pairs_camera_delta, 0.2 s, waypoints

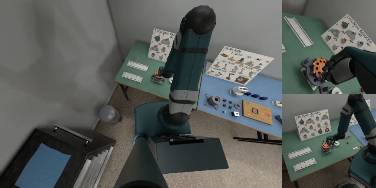R 178 -179 890, -1 36 93, 8 -93 36, 0, tips 14 39 124, 24 55 125, 6 53 125. Base. Camera 927, 0 -36 -93

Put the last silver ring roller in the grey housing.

position x=+8 y=+5 z=+9 rotation rx=+0.0 ry=+0.8 rz=+0.8 grip=-1 thumb thumb_x=+0 thumb_y=+7 thumb_z=-3 index index_x=-1 index_y=-4 index_z=-1 middle middle_x=-1 middle_y=-4 middle_z=-2 | base forward=+0 left=+0 turn_left=+0.0
